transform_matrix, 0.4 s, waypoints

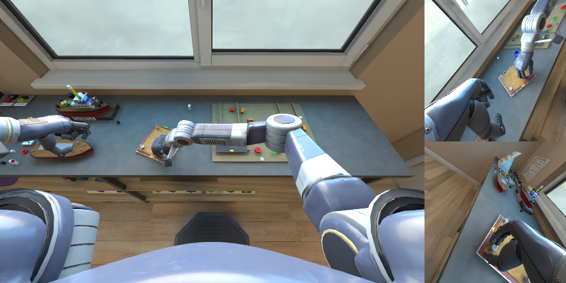R 411 217 27, 2 6 -100, 26 96 6, 22, tips 15 29 125, 24 65 125, 6 65 125, -10 41 64, -21 39 59. L 344 420 232, 0 -1 -100, -88 48 0, 21, tips 17 -22 107, 17 -72 108, 6 -43 74, -10 -40 66, -21 -39 60. Base. Head 0 57. Camera 102 2 630, 54 0 -84, 0 -100 0
right matrix: -0.967 0.255 0.020 0.411 0.256 0.965 0.058 0.217 -0.005 0.061 -0.998 0.027; gripper: 0.022; thumb: 0.015 0.029 0.125; index: 0.024 0.065 0.125; middle: 0.006 0.065 0.125; ring: -0.010 0.041 0.064; little: -0.021 0.039 0.059
left matrix: -0.483 -0.876 -0.001 0.344 -0.876 0.483 -0.007 0.420 0.006 -0.002 -1.000 0.232; gripper: 0.021; thumb: 0.017 -0.022 0.107; index: 0.017 -0.072 0.108; middle: 0.006 -0.043 0.074; ring: -0.010 -0.040 0.066; little: -0.021 -0.039 0.060
base: 0.000 0.000 0.000
head: 0.000 1.000

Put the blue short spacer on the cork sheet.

right matrix: -0.967 0.256 0.020 0.414 0.256 0.965 0.058 0.202 -0.005 0.061 -0.998 0.082; gripper: 0.023; thumb: 0.015 0.028 0.125; middle: 0.006 0.066 0.125; ring: -0.010 0.040 0.066
left matrix: -0.484 -0.875 0.000 0.344 -0.875 0.484 -0.009 0.420 0.008 -0.004 -1.000 0.232; middle: 0.006 -0.043 0.075; ring: -0.010 -0.040 0.067; little: -0.021 -0.039 0.059
base: 0.000 -0.001 0.000
